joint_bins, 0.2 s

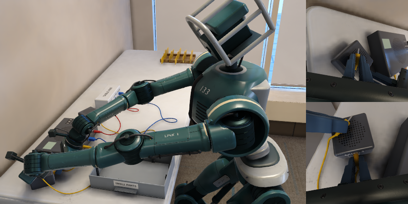R joints 74 -3 -80 48 -128 58 34, 664 62 773, 53 20 -82, 37 -93 2, 11. L joints 79 4 -71 6 -61 62 -41, 725 104 811, 37 -67 -65, -54 -72 43, 10. Torso joints 270. Base. Camera 247 964 1525, 4 -89 -46, -100 -3 -4

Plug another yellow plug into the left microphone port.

129 128 129 128 129 129 127 59 128 132 127 135 127 127 132 0 126 128 128 128
